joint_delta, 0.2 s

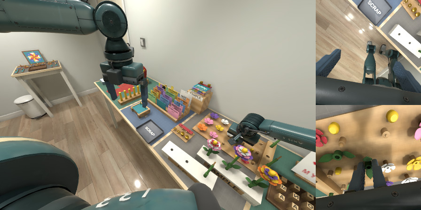R joints 85 39 -110 84 -114 62 83, 570 -263 39, 31 -17 -94, 46 89 0, 16. L joints -29 130 51 119 127 -85 54, 353 222 340, 0 0 -100, 0 -100 0, 110. Torso joints 428. Base. Camera 111 29 548, 74 27 -62, 34 -94 0

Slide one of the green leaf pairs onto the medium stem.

R538497520547517577570498
